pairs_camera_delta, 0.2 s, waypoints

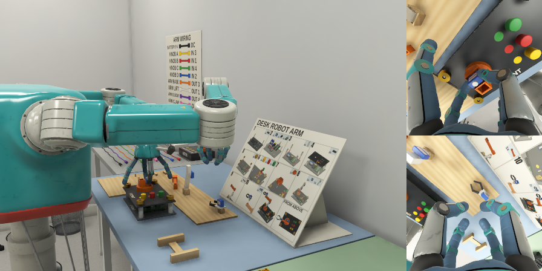R 31 73 1161, -2 97 23, 43 21 -88, 29, tips 0 -21 123, 21 0 123, 0 21 123, -21 0 123. L -182 142 1253, -1 98 20, 39 19 -90, 17, tips 0 16 122, 76 0 121, 0 -15 122, -76 0 122. Base. Camera 450, -1 -98 -19

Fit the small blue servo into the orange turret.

R: position x=-1 y=+0 z=+0 rotation rx=+0.0 ry=+0.1 rz=-0.2 grip=-1 thumb thumb_x=+0 thumb_y=+0 thumb_z=+0 index index_x=+0 index_y=+0 index_z=+0 middle middle_x=+0 middle_y=+0 middle_z=+0 ring ring_x=+0 ring_y=+0 ring_z=+0 | L: position x=+0 y=+1 z=+0 rotation rx=-0.4 ry=-0.4 rz=-0.5 grip=-13 thumb thumb_x=+0 thumb_y=+0 thumb_z=-1 index index_x=+0 index_y=+0 index_z=+0 middle middle_x=+0 middle_y=+0 middle_z=+0 ring ring_x=+0 ring_y=+0 ring_z=+0 | base forward=-1 left=+0 turn_left=+0.0
